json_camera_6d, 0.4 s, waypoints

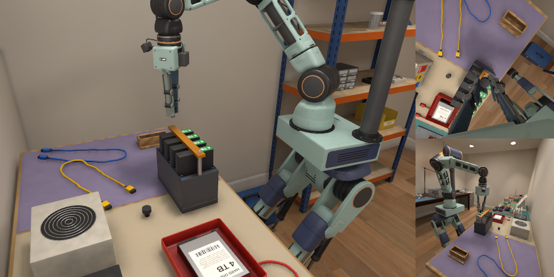R -105 -92 926, -1 89 46, 27 -44 86, 23. Base. Camera 569, 1 -90 -44
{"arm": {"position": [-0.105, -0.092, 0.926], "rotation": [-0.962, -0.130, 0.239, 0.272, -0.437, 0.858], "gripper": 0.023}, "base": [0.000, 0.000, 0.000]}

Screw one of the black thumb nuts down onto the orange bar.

{"arm": {"position": [-0.107, -0.085, 0.931], "rotation": [-0.961, -0.131, 0.242, 0.275, -0.435, 0.858], "gripper": 0.000}, "base": [0.000, 0.000, 0.000]}
